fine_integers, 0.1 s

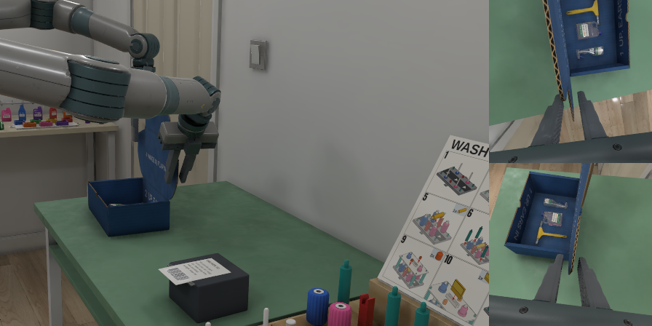R 698 -114 912, -2 55 -84, 100 1 -2, 26. L 699 188 952, -2 0 -100, -100 -1 2, 26. Base. Camera 233 -1454 1298, 42 87 -24, 90 -43 4
69830,-11378,91187,-18870,-18835,-5350,2609,69901,18848,95197,22159,-22008,-194,2616,0,0,0

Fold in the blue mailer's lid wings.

69841,-11462,91191,-18874,-18848,-5365,2309,69851,18917,95202,22158,-22004,-211,2315,-4,-5,0
